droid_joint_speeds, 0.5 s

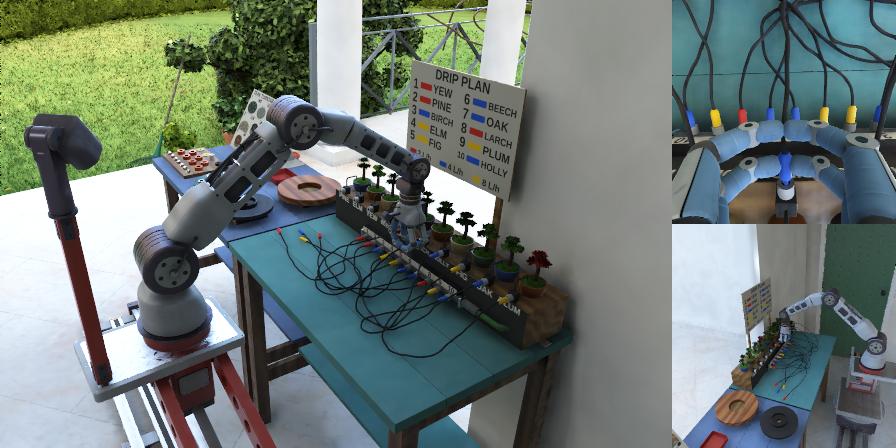R joints 96 45 78 0 57 -93, 210 -664 119, -1 -1 -100, 100 -5 0, 0, tips 19 -7 131, 18 7 131, -18 11 130, -18 -11 129. Torso joints 408. Base. Camera -830 299 915, 73 -50 -46, -56 -83 0

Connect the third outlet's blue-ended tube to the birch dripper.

[0.00, 0.02, -0.05, 0.00, 0.03, 0.00, 1.00, 0.000, 0.000, 0.000, 0.000, 0.000, 0.000, 0.000, 0.000, 0.000, 0.000, 0.000, 0.000, 0.000, 0.000, 0.000, 0.000]
